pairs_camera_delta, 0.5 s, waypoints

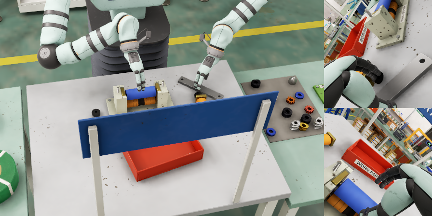R -78 -89 1626, 6 76 65, 24 62 -75, 55, tips 13 6 105, 18 73 106, 4 73 105. L 151 -96 1758, -6 68 73, 49 -62 62, 55, tips 13 -5 104, 18 -73 105, 4 -74 105. Base. Camera 1263, 5 -67 -74

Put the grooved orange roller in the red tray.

R: position x=+2 y=+34 z=+31 rotation rx=+7.0 ry=-4.0 rz=+4.5 grip=-6 thumb thumb_x=+0 thumb_y=+4 thumb_z=+0 index index_x=+0 index_y=-3 index_z=+0 middle middle_x=+0 middle_y=-4 middle_z=+0 | L: position x=+5 y=-38 z=-101 rotation rx=-7.8 ry=-9.7 rz=-8.9 grip=-1 thumb thumb_x=+0 thumb_y=+0 thumb_z=+0 index index_x=+0 index_y=+0 index_z=+0 middle middle_x=+0 middle_y=+0 middle_z=+0 | base forward=+1 left=+0 turn_left=+0.0
